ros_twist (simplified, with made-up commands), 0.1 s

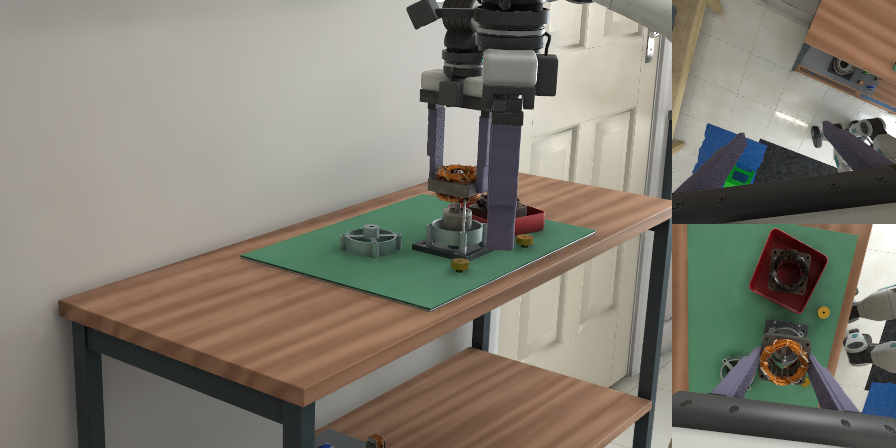R 461 -196 920, 0 0 -100, -86 51 0, 75. L 408 447 1044, 0 0 -100, 0 -100 0, 128. Base. Camera 432 1514 1343, 12 -95 -28, -99 -13 2

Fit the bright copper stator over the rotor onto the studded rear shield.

right_twist: {linear: {x: 0.002, y: -0.002, z: -0.020}, angular: {x: 0.00, y: 0.00, z: 0.00}}
right_gripper: {position: 0.065}
left_twist: {linear: {x: 0.000, y: 0.000, z: 0.000}, angular: {x: 0.00, y: 0.00, z: 0.00}}
left_gripper: {position: 0.128}
cmd_vel: {linear: {x: 0.000, y: 0.000}, angular: {z: 0.00}}
